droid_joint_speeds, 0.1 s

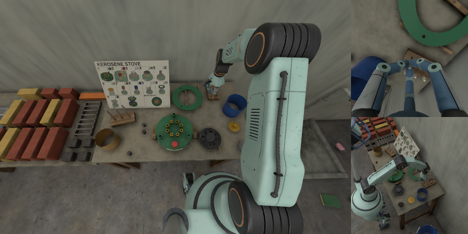R joints 3 45 84 0 44 -2, 567 -29 97, 1 0 -100, 100 -2 1, 5, tips 0 -10 146, 9 5 146, -9 5 146. Torso joints 294. Base. Head 0 62. Camera 36 210 747, 46 0 -89, 0 -100 0

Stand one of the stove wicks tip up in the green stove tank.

[-0.24, -0.45, 0.74, -0.04, -0.28, 0.27, 1.00, 0.000, 0.000, 0.000, 0.000, 0.000, 0.000, 0.000, 0.000, 0.000, 0.000, 0.000, 0.000, 0.00, 0.00, 0.00]
